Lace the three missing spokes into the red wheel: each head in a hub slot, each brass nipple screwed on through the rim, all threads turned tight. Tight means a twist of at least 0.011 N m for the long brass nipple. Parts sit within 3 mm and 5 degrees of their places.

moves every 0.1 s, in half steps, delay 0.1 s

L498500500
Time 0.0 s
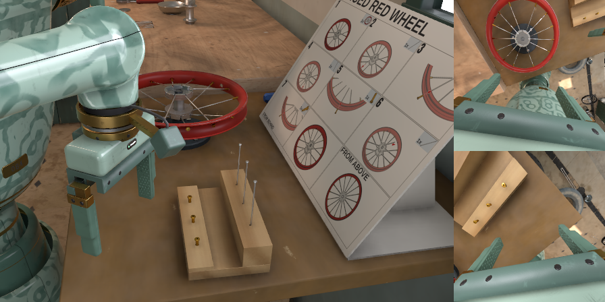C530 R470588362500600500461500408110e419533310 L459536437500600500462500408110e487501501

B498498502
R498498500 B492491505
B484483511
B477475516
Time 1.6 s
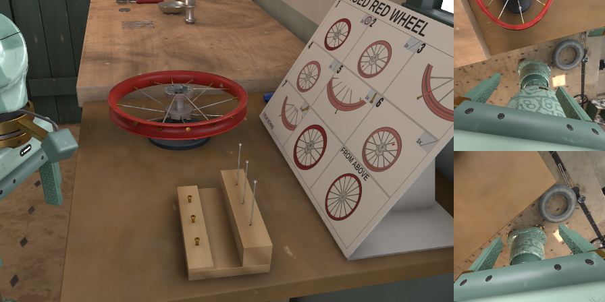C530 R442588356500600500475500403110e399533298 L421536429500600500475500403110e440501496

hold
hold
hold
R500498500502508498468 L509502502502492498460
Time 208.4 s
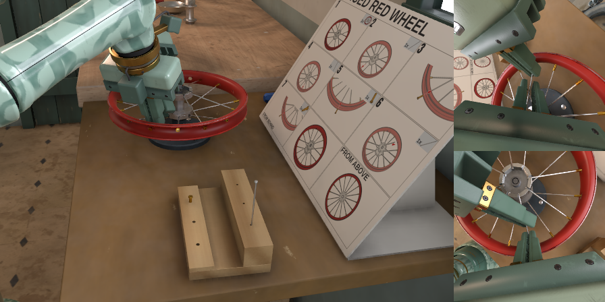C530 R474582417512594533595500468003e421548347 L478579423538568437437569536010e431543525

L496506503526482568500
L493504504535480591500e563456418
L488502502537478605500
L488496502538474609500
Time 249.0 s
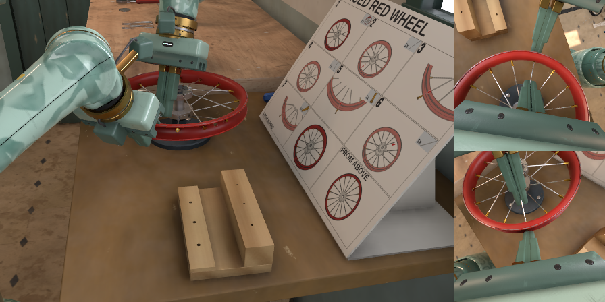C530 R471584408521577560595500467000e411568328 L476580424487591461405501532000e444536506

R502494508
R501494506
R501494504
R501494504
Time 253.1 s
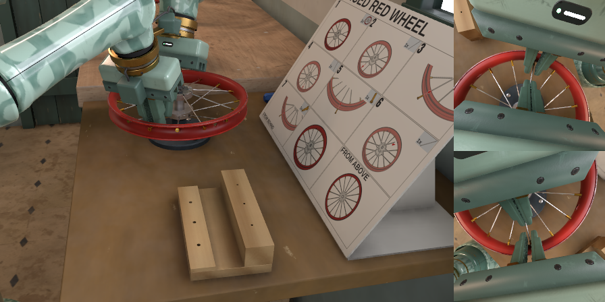C530 R474582417511594533595500467009e421548346 L476580424487591461405501532000e444536506

R498498500
R500498500500500500500
hold
hold
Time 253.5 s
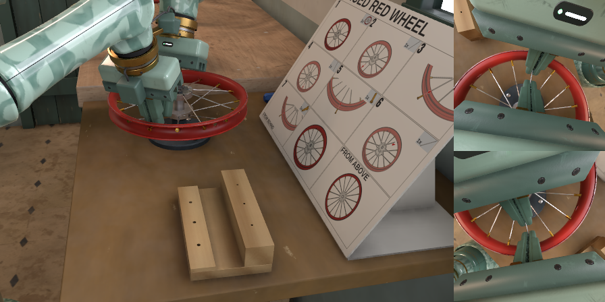C530 R474582417512594532594499467003e421548346 L476580424487591461405501532000e444536506

hold
hold
hold
L498498500
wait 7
L498498500500500500510
hold
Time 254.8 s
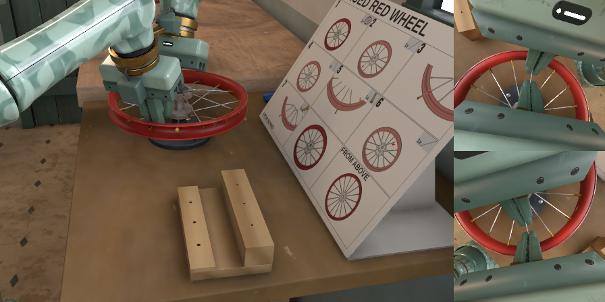C530 R474582417512594533595500467003e421548346 L476580424487591460405501532000e444536506

hold
hold
L500500500503500505500
L498498498509494525500
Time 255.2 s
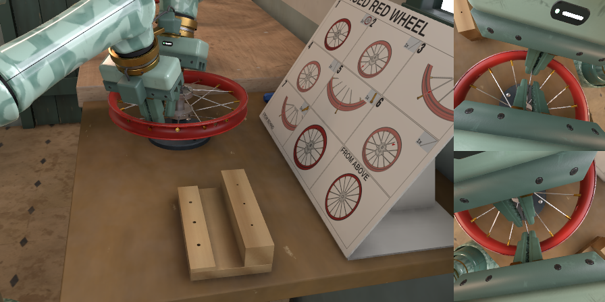C530 R474582417512594533595499467003e421548346 L476580424487591461405500532010e444536506

R498500498 L495496497516488548500
L492498500524484569500
L492496500528484576500
L494494499524486567500
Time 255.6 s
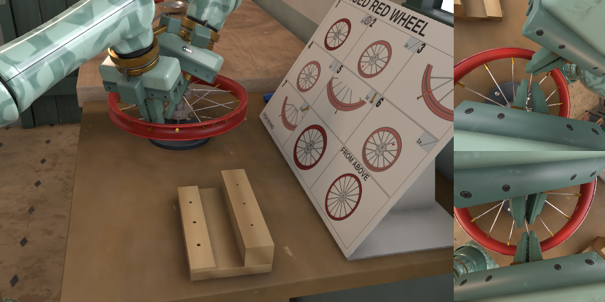C530 R474582417512594533594499467003e421548346 L475580424454584470411459521010e449534495

L496494499518488549500
L496496501509492527500
hold
L498498502
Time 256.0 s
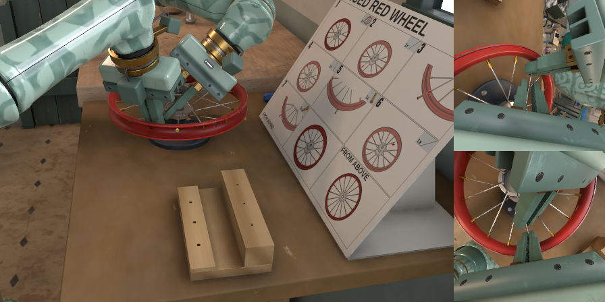C530 R474582417512594533595499467003e421548346 L475579423433569473427432510010e452535479

hold
L500498500500500498490
hold
L498498500500500500500
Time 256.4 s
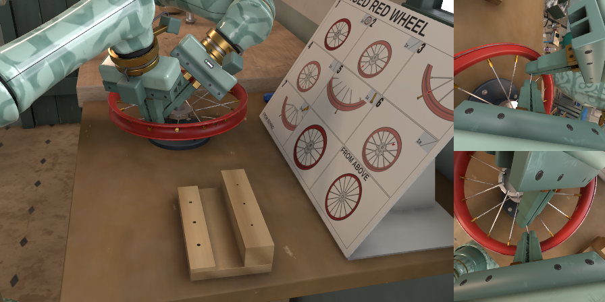C530 R474582417512594533595500467003e421548346 L475579424433569473427433510000e452535479

hold
L498500500500502498500
L498500500495504487500
L500500500491506473500
L502502500486510460500
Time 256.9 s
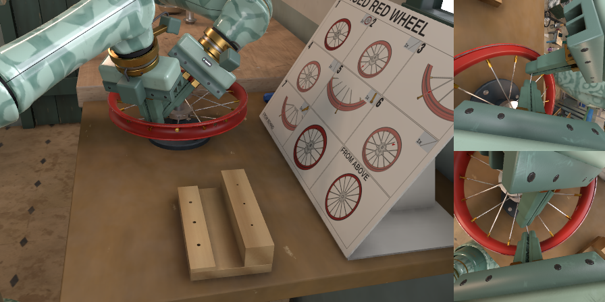C530 R474582417512594533595500467003e421548346 L475579424438573473422438512000e452534481

L502502498482512451500
L502502498481512447500
L504502497481514449500
L504502497481514449500
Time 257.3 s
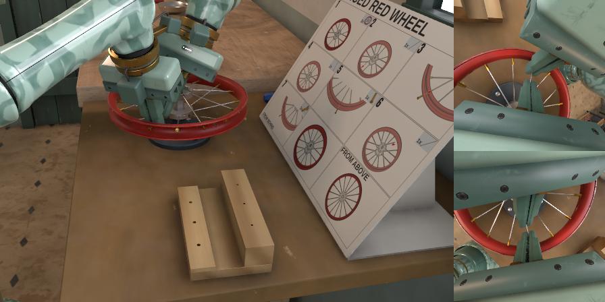C530 R474582417512594533595500467003e421548346 L475580423465588467407472525000e449534495

L504500497481512449500
L503500495481512449500
L503500495481512449500
L503500495480514449500
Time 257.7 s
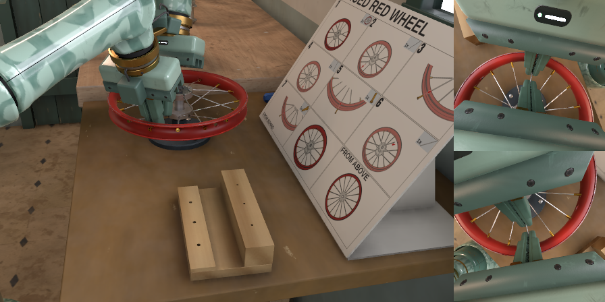C530 R474582417512594533595499467003e421548346 L476580423497590457407513534000e443536508

L503500495480514449500
L505500495481512449500
L505498495482510451500
L503498495483510458500
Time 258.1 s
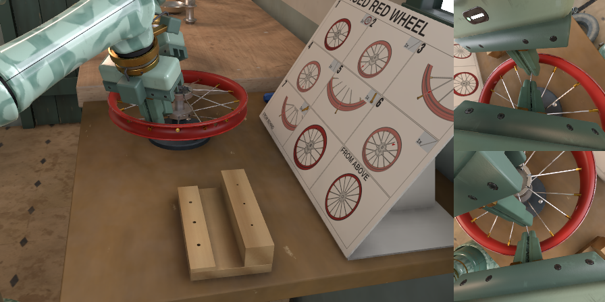C530 R474582417512594533595499467003e421548346 L477580423526579444423552537000e436540519

L501498496487508468510
L501500496493504483500
L501500496
L500500498500500500500
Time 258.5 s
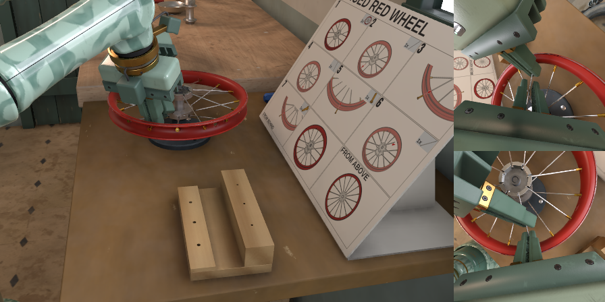C530 R474582417512594533595499467003e421548346 L478579422538568437437569536010e431544524

L500500500504498507500
L499504504514492538500
L497506507526484570500e550462443
L493504506535478593500
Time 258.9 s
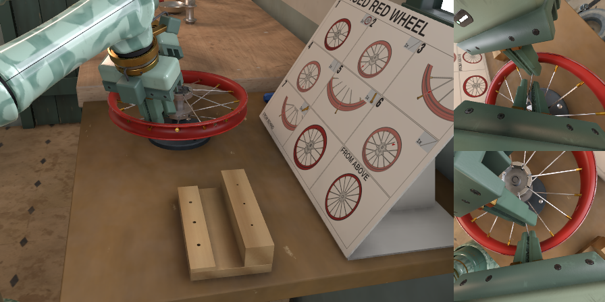C530 R474582417512594533594499467003e421548346 L478580423527578443424553537010e433543522

L491500504539476604500
L486498503541476610500
L486494503538476607500
L488492500534478595500
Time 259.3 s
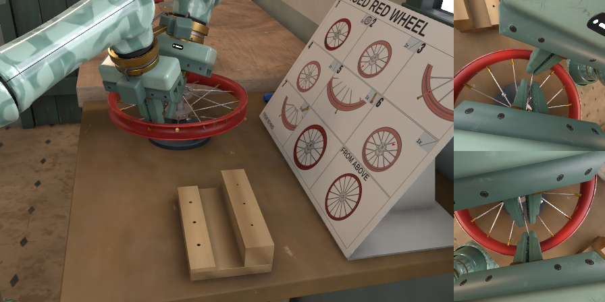C530 R474582417512594533594499467003e421548346 L476580424466588467407474526010e446535501

L492494500528482576490
L496494499517490544500
hold
hold
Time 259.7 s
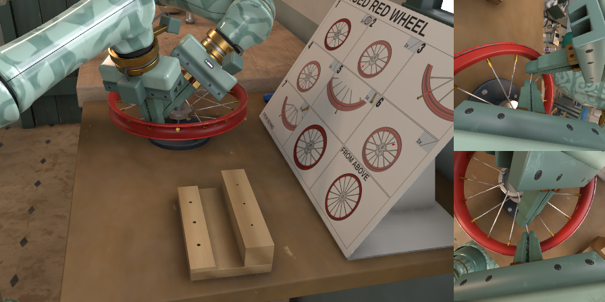C530 R474582417512594533595499467003e421548346 L475579424432569474427432510000e452534480

L498498500499502496500
L500500500495504485500
L500502498490506471500
L502502498486510460500
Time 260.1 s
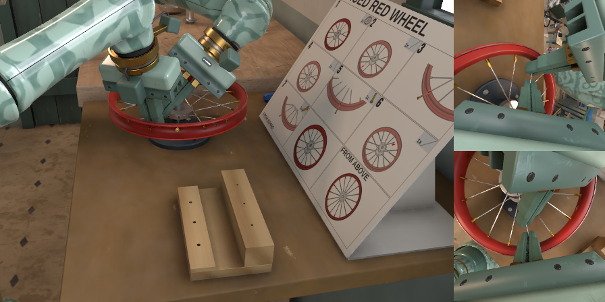C530 R474582417512594533595500467003e421548346 L475579424438573473422438512000e452534481

L502502498482512453500
L504502497481512449500
L503500495481512449500
L503500495481514449500
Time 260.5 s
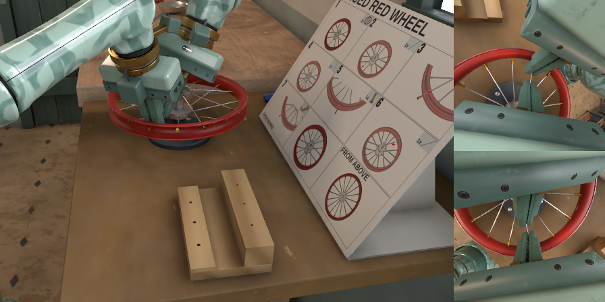C530 R474582417512594533595499467003e421548346 L475580424465588467407472525000e449534495

L503500495481514449500
L503500495481512449500
L503498495481512449500
L503498493481512449500
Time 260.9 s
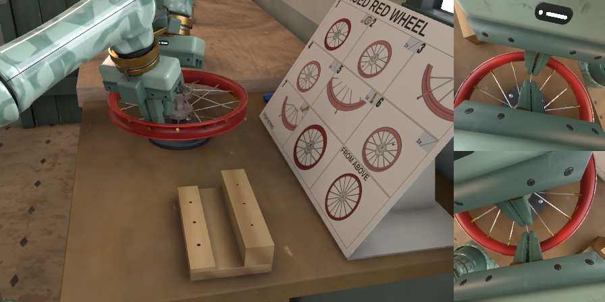C530 R474582417512594533595500467003e421548346 L476580423497590457407513534000e443536508

L503498493481514447500
L503498493481514447500
L503498493480512451500
L503498493483510458500
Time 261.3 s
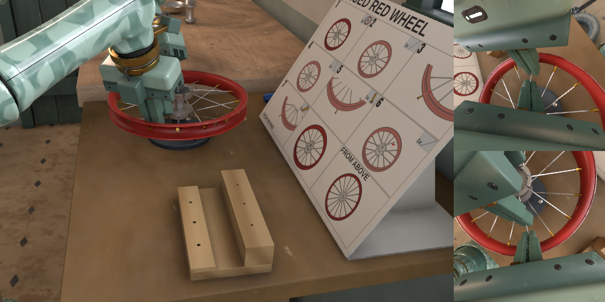C530 R474582417512594533595500467003e421548346 L477580423527579444424553537000e436540519

L501498494488508470500
L502498498494504483500
L502498500
L502498502
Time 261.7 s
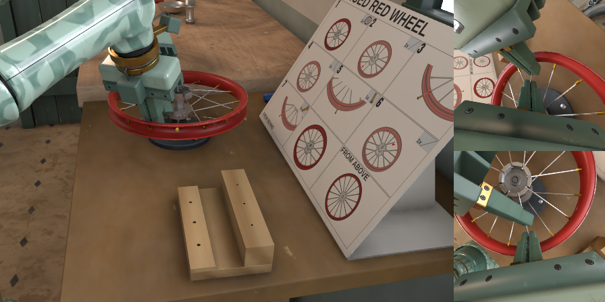C530 R474582417512594533595499467003e421548346 L478579423539568438437569536000e431543525

hold
L502498502
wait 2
L502500500
L499500496500500500510
hold
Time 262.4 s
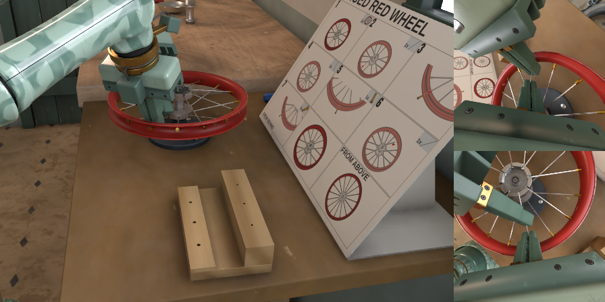C530 R474582417512594533595499467003e421548346 L478579423538568438437569537000e430543525

hold
hold
L500502500501498506500
L500504502513492534500e525478474
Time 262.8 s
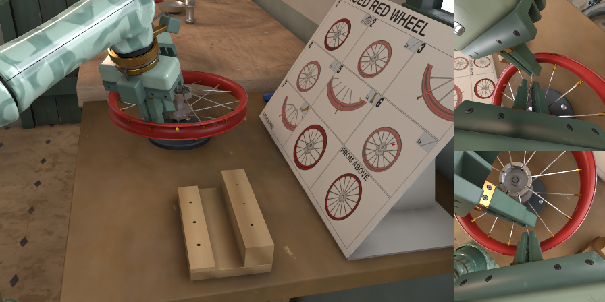C530 R474582417512594533595499467003e421548346 L478579423538568438437569537010e431543524

L497504505526484568500
L493504504535478591500
L489502504539476604500
L488498502540476608500
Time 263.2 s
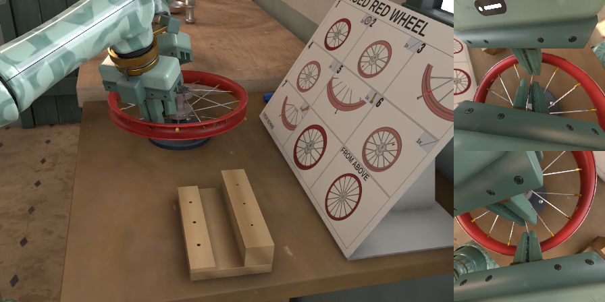C530 R474582417512594533594499467003e421548346 L477581423510587452412530536010e439538514

L488494502538476607500
L488492502534478597500
L490492500528480580490
L493494497517488545500
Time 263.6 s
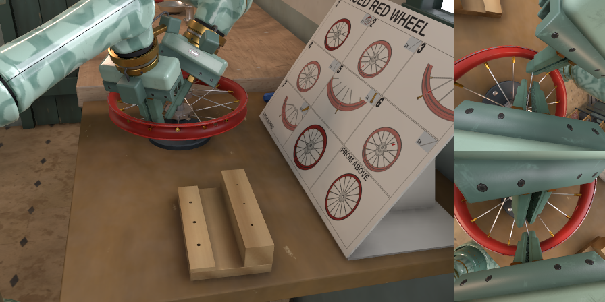C530 R474582417512594533595499467003e421548346 L475580424447580472415450518010e451534488

L498496498505496515500
L498498498500500502500
L498498498500500498500
L500500498495504487500
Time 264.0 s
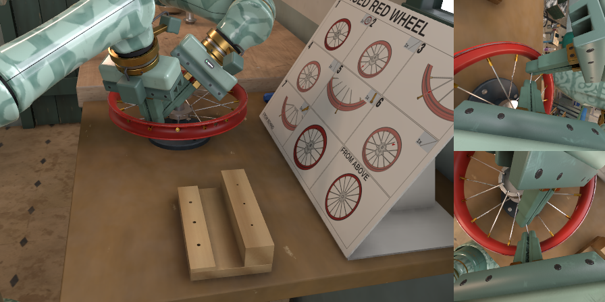C530 R474582417512594533595499467003e421548346 L475579424433569474427432510000e452534479

L500500498491508473500
L502502498486510460500
L504502497482510451500
L504502497481512447500
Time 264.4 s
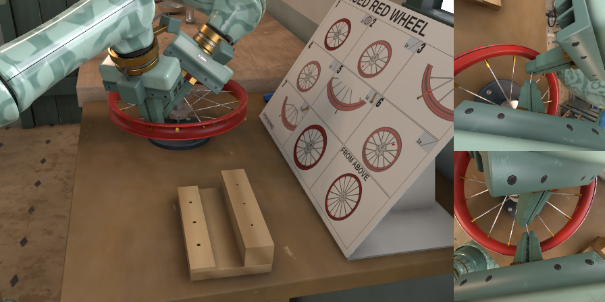C530 R474582417512594533595500467003e421548346 L475579424445578472417447517000e451534487

L504500497481512449500
L504500497481512449500
L503500495481514449500
L503500495481514449500
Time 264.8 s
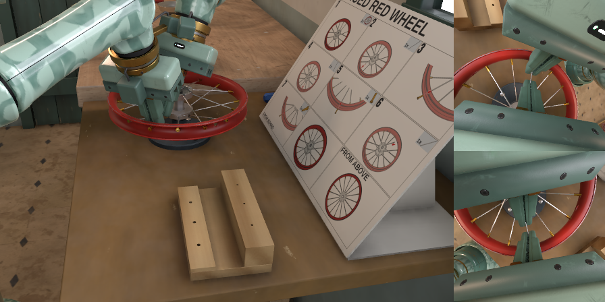C530 R474582417512594533595499467003e421548346 L476580424476590464405486529000e446534502

L503498495481512449500
L503498495480512449500
L503498495480512449500
L505498495481512449500
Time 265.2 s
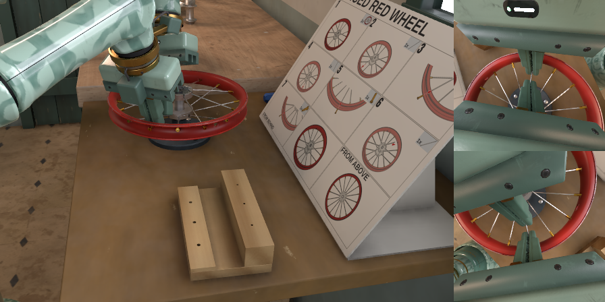C530 R474582417512594533595500467003e421548346 L477580423508588453411528536000e440537514

L503498495482512451500
L503498493483510456500e470514535
L501498494487508466510
L501498494492506481500
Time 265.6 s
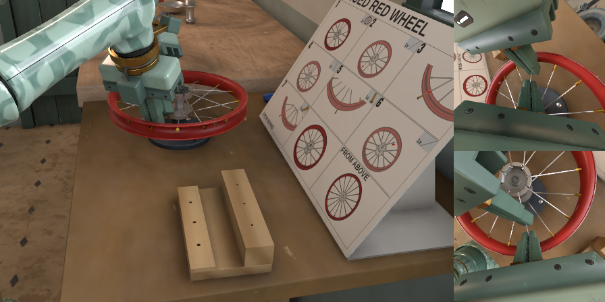C530 R474582417512594533595499467003e421548346 L478579423534573440431562537000e432541523

hold
hold
L500500502504498507500
L499504504513492536500
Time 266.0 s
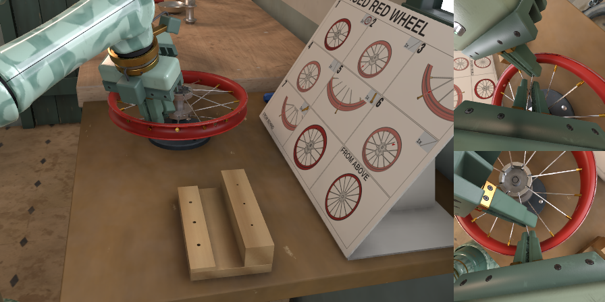C530 R474582417512594533595500467003e421548346 L478579422538568437437569536010e431542524

L497506505526484568500
L493504504535478591500
L488502502539476602500
L486498503540476608500
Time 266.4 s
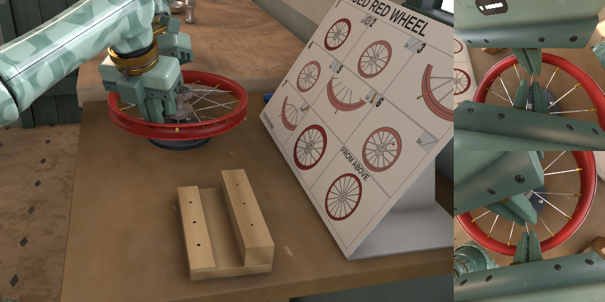C530 R474582417512594533594499467003e421548346 L477580423509587452411529536010e440538514

L488494502538476607500
L490494502534478597500
L492494500528482580490
L496494499517488545500
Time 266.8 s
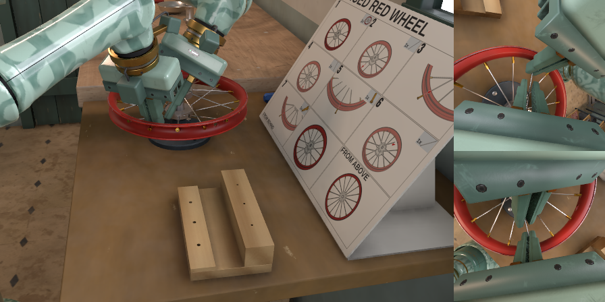C530 R474582417512594533595499467003e421548346 L475580424447580471415450518010e451534488

L498496498507496515500
hold
L498498498499500496500
L500500498495504487500
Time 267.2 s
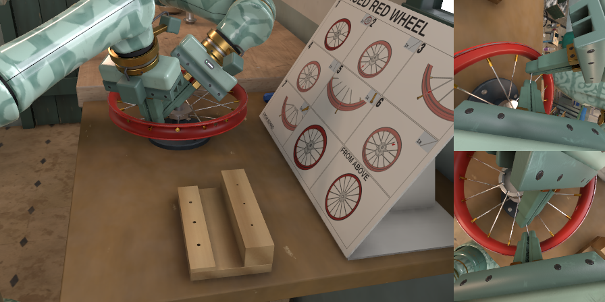C530 R474582417512594533595499467003e421548346 L475579424432569474427432510000e452534479

L500500498491506473500
L502500498486510460500
L504500497484512450500
L504500497481512447500
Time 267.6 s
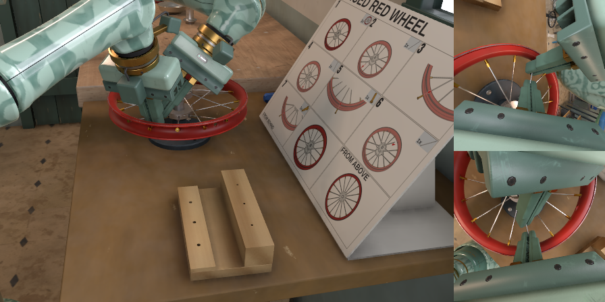C530 R474582417512594533595500467003e421548346 L475580424445578472417447516000e451533487

L504500497481512447500
L504500497481514449500
L504498497481514449500
L503498495481512449500
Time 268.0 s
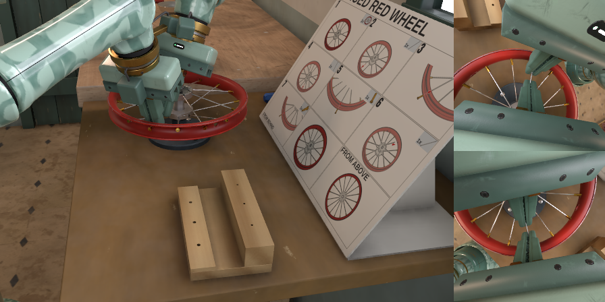C530 R474582417512594533595500467003e421548346 L476580424476590464405487529000e446534502

L503498495481512449500
L503498495480512449500
L503498495480512449500e467512549
L503498495481512449500
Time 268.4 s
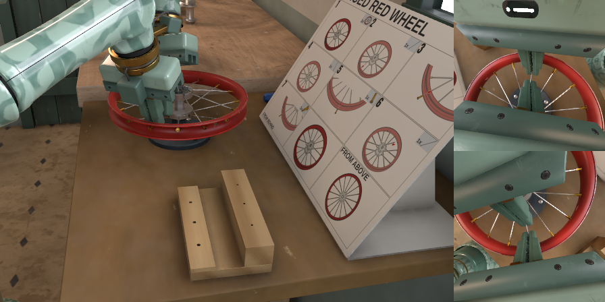C530 R474582417512594533595499467003e421548346 L477580423508588453411528536000e440537514

L503498495482512451500
L503496495483512458500
L501496496487508468510
L501498496492504481500
